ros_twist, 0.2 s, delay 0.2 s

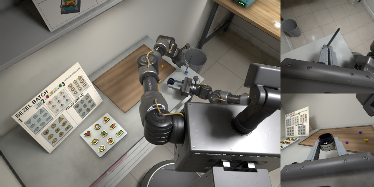R 539 141 88, 26 97 0, 97 -26 0, 42. L 678 39 100, 11 -64 -76, -99 -17 0, 5. Base. Camera -264 350 1267, 52 -2 -86, 4 -100 4

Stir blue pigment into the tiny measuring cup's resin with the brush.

right_twist: {linear: {x: 0.000, y: 0.000, z: 0.000}, angular: {x: 0.00, y: 0.00, z: 0.00}}
right_gripper: {position: 0.033}
left_twist: {linear: {x: -0.024, y: 0.029, z: 0.000}, angular: {x: 0.00, y: 0.00, z: 0.00}}
left_gripper: {position: 0.000}
cmd_vel: {linear: {x: 0.000, y: 0.000}, angular: {z: 0.00}}
